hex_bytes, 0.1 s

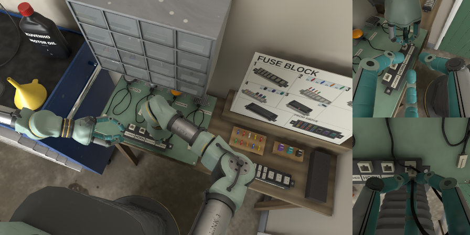R -61 867 289, 0 100 -1, 65 -1 -76, 4, tips 0 -12 146, 12 9 145, -3 2 144. L -204 769 263, 87 49 4, 28 -44 -85, 30, tips 0 23 146, 19 -11 146, -20 -12 147. Base. Camera 1721, -1 92 39, 100 1 0

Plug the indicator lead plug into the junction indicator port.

7F88058068178307E3ECF800800800800800800800800800800800800800800800CAE800800800800800800800800800800800800
